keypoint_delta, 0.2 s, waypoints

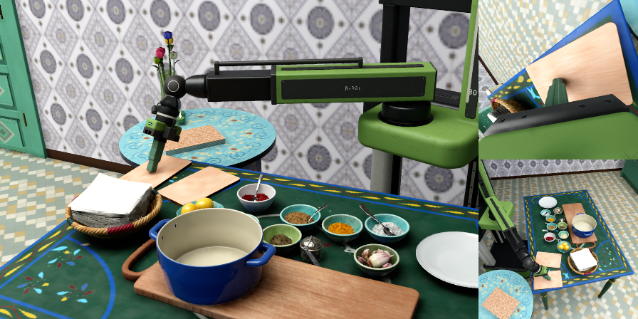R -306 776 1597, -33 87 -36, 60 49 64, 0. Camera 800, -2 43 90, 100 5 0

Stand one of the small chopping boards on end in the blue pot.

R510502518498498499498499499
